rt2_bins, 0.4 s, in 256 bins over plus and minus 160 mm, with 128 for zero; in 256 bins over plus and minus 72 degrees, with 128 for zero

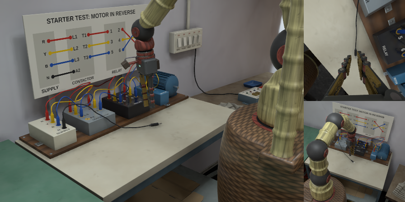R 560 -26 107, -5 -7 -100, 90 -43 -2, 20. Base. Camera -239 847 561, 63 -69 -35, -74 -67 -1

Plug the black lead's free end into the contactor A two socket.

0 128 127 99 128 128 126 217 128 128 128
